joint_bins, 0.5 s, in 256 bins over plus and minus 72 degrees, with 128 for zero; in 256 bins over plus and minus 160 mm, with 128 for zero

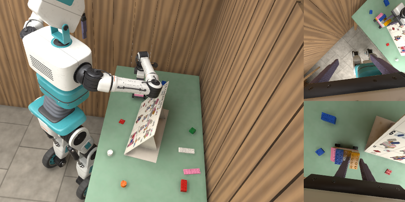R joints 71 44 -83 98 -104 85 109, 468 -217 847, 0 0 -100, -83 -56 0, 41. L joints 111 35 -60 118 -51 115 -82, 272 137 1195, 0 0 -100, 0 -100 0, 128. Torso joints 385. Base. Camera -621 -1004 2182, 58 36 -74, 62 -78 11

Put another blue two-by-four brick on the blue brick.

131 129 130 130 130 131 127 88 128 128 128 128 128 128 128 255 128 128 128 128
